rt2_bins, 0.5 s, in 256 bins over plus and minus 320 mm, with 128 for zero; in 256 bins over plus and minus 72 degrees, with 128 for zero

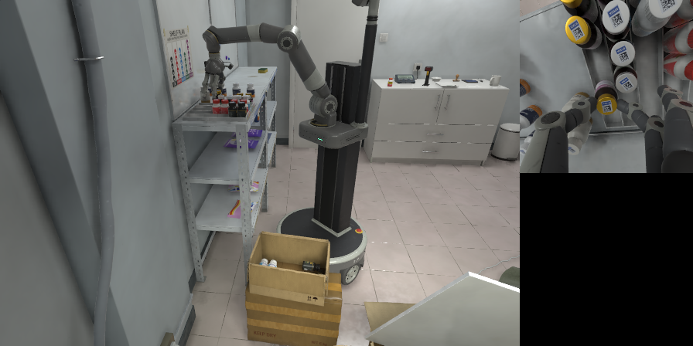R 457 -423 1196, -8 -11 -99, 86 49 -12, 30, tips 0 -27 176, 30 95 177, 0 26 178, -30 94 176. Base. Camera 1325 1140 1577, -53 -72 -46, -80 60 -3

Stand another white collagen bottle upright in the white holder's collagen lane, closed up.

0 122 124 122 140 115 127 229 128 128 128 128 128 128 128 128 128 128 128 128 128 128 128
